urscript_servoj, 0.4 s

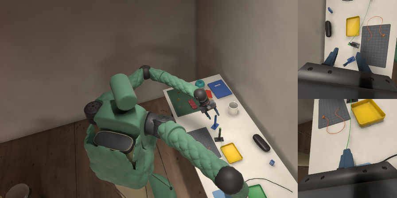R joints 59 134 -133 117 9 35 -152, 50 -674 48, 63 37 -68, 50 -86 0, 0. L joints 84 -15 -90 100 -102 62 -44, 392 -514 282, -11 -50 -86, -36 82 -44, 55. Torso joints 799. Camera -723 -627 1695, 60 33 -73, 33 -93 -15
servoj([1.0243, 2.3332, -2.3226, 2.0482, 0.1505, 0.6132, -2.6500]) # right
rq_move(255) # right
servoj([1.4729, -0.2560, -1.5716, 1.7400, -1.7878, 1.0787, -0.7735]) # left
rq_move(127) # left
set_torso([0.799])

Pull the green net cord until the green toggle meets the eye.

servoj([1.0803, 2.2929, -2.3551, 2.0428, 0.1573, 0.5618, -2.6514]) # right
rq_move(254) # right
servoj([1.4732, -0.2551, -1.5715, 1.7416, -1.7884, 1.0786, -0.7725]) # left
